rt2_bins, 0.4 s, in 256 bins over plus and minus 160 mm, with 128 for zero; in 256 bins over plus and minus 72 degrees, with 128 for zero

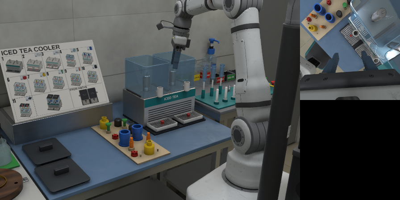R 535 -177 301, 10 10 -99, 72 -70 0, 58. Camera -405 960 691, 64 -68 -35, -72 -69 2

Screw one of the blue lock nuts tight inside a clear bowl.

0 123 202 92 124 131 170 120
